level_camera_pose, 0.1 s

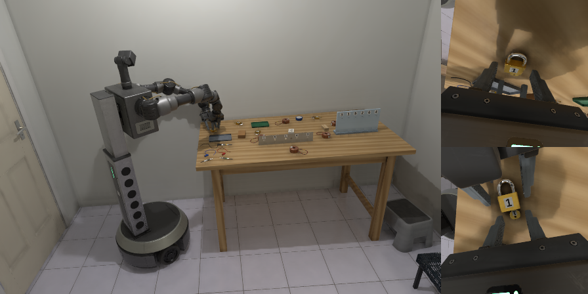R -115 948 2189, -13 97 22, 87 0 50, 40. L -144 959 2227, 26 85 -47, 87 0 50, 62. Base. Camera 989, -4 46 89, 100 8 0
R471737797487597522587500550040 L464740807526585453587500550062 B500500500

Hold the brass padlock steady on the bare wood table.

R471739797487597522587500550040 L464743807526585454587500550062
